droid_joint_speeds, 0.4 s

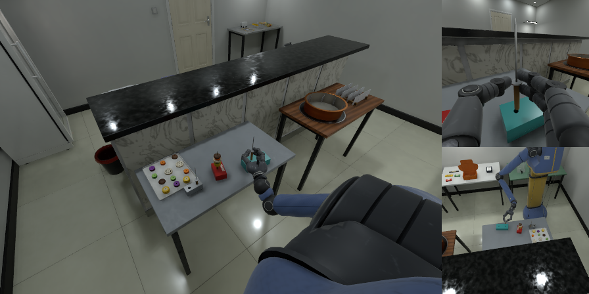R joints -10 56 -34 97 62 -30 141, 660 -720 157, 81 -58 -8, -58 -81 -7, 11, tips 0 -19 176, 15 12 178, -15 18 177. Torso joints 932. Base. Head -38 42. Camera 118 -62 955, 58 -46 -67, -62 -78 0

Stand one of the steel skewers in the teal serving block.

[-0.04, 0.10, 0.12, -0.22, -0.11, 0.00, 0.30, 1.00, 0.000, 0.000, 0.000, 0.000, 0.000, 0.000, 0.000, 0.000, 0.000, -0.002, 0.000, 0.000, 0.000, 0.00, 0.00]
